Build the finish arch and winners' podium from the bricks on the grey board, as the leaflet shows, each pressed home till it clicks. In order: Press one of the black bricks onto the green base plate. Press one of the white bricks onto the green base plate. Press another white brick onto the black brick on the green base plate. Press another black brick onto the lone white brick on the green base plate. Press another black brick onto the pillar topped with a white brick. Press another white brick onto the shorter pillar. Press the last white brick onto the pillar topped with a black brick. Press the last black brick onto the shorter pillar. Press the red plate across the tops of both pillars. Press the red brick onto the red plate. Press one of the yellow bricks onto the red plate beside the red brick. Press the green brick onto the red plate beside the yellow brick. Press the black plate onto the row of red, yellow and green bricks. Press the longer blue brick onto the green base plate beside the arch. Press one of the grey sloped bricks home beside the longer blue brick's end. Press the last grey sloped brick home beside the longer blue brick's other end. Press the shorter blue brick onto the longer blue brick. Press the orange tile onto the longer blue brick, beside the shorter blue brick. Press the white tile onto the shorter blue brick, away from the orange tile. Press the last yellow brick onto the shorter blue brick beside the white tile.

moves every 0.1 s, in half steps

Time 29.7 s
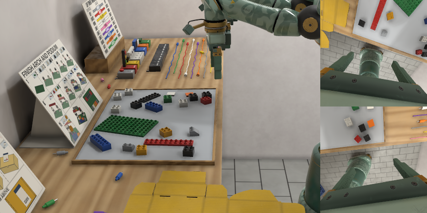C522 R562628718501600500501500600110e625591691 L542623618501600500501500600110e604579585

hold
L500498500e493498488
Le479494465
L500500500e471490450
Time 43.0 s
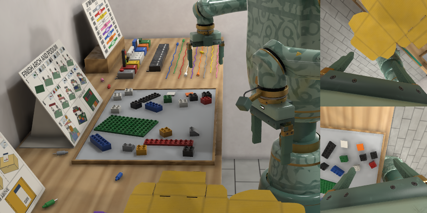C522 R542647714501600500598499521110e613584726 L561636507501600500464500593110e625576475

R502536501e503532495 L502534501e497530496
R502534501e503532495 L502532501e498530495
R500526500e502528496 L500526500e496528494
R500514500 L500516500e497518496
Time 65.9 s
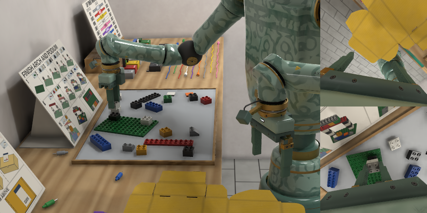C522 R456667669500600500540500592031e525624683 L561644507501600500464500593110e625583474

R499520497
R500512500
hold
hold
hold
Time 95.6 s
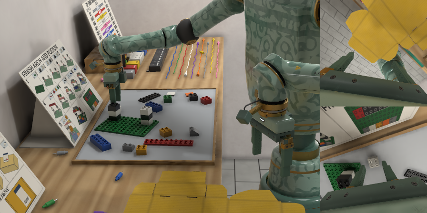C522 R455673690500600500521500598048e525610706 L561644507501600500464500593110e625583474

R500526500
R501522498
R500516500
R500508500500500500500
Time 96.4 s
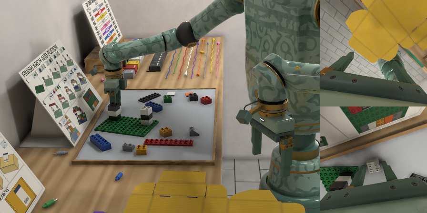C522 R455678690500600500521500598048e525612704 L561644507501600500464500593110e625583474

R502498501500500500460
R500498500500500500460
R500500500
R500496500
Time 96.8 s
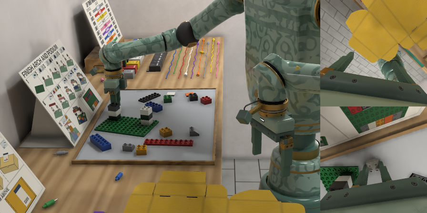C522 R455678690500600500521500598031e525612704 L561644507501600500464500593110e625583474

R501478498500502500500
R502456492500506500500
R502436474500512500500
R502426454500516500500
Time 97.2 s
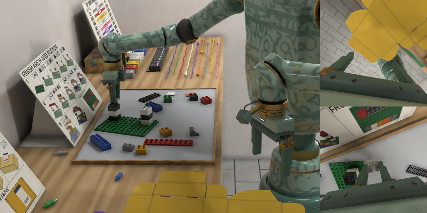C522 R455670688499600500526500597031e525610706 L561644507501600500464500593110e625583474

R503426439498518499500
R504436428498518499500
R503460430499514497500
R502484441499512497500
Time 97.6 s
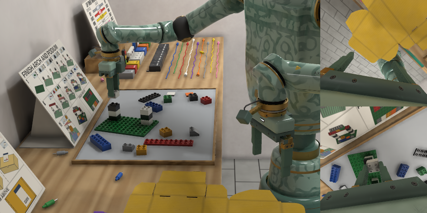C522 R456657672500600500538500592031e521607704 L561644507501600500464500593110e625583474

R502504465
R502516487
R504516497
R500510500
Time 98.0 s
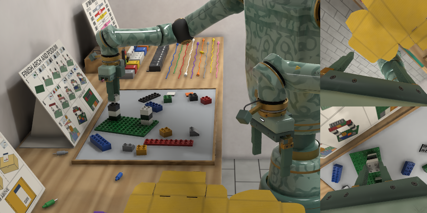C522 R456659669500600500540500592031e520608702 L561644507501600500464500593110e625583474

R500504500
hold
hold
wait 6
R500502500
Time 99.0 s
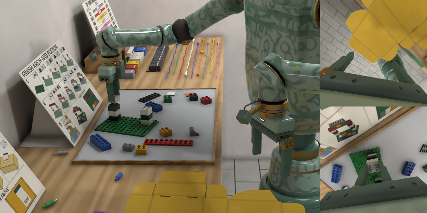C522 R456660669500600500540500592031e520609702 L561644507501600500464500593110e625583474

R498506499
R498506499
R499506497
R501506498
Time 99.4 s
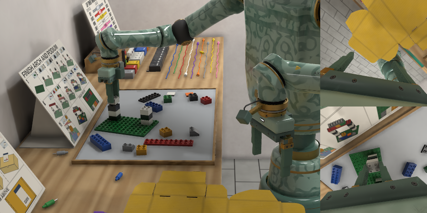C522 R456661669500600500540500592031e520609701 L561644507501600500464500593110e625583474

R500508500502500501500
R500510500
R502514501e504512493
R502518501
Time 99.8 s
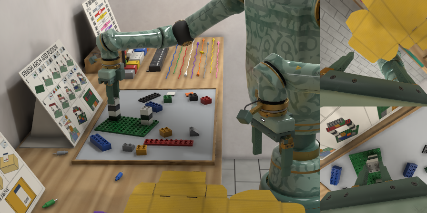C522 R456662669500600501540499592031e520610700 L562644507501600500464500593110e625583474

R502518501
R502516501
hold
hold
R502508501
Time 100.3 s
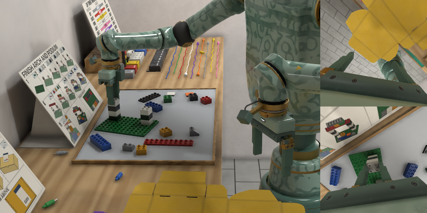C522 R456663669500600501540499592031e520611700 L562644507501600500464500593110e625583474

R502502501499500497517
R502500501
R502500501500500500500
hold
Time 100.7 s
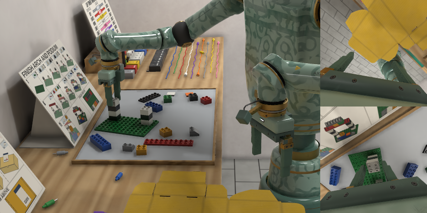C522 R456663669501600500540499592048e520611700 L561644507501600500464500593110e625583474

R502494501
R504476502
R510456507500496500500
R533448519500490500500
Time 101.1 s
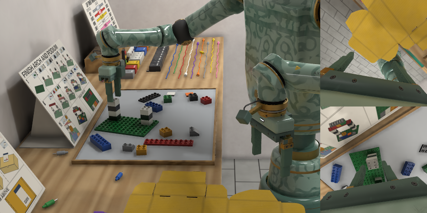C522 R457658669500600501539499592048e520608702 L561644507501600500464500593110e625583474

R559450534500486500500
R578474545500484500500
R588500552498482499500e572468580
R590514553499482497500e577464574
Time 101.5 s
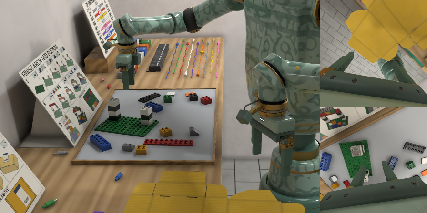C522 R472652678499600500528500596048e532601719 L561643507501600500464500593110e625583474

R590518553501482498500
R582518547501484498500e561432561
R574516539499484497500e563458544
R574516539498484499500e582512523
